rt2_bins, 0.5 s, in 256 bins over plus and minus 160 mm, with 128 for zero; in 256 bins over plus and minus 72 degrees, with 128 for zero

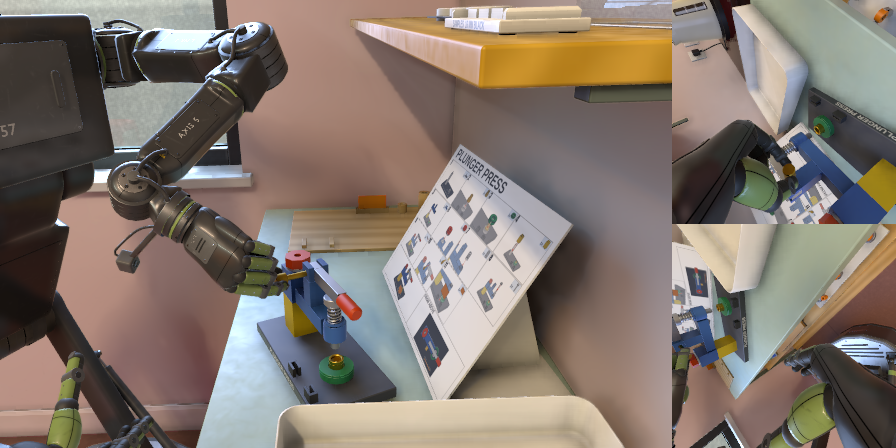R 417 -190 102, -41 90 17, 33 32 -89, 96, tips 15 -12 123, 21 106 124, 4 106 125, -13 107 122, -28 104 102. L 495 45 162, 44 77 -47, -76 60 27, 2, tips 17 -36 123, 18 -61 125, 7 -45 62, -10 -43 56, -22 -41 51. Base. Camera 889 -499 504, -45 82 -37, 88 47 -3

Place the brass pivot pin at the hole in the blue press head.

0 128 128 128 128 128 128 0 128 128 128 128 128 128 128 128 128 128 128 128 128 128 128 129 131 128 128 128 128 255 128 128 128 128 128 128 128 128 128 128 128 128 128 128 128 128 128 128
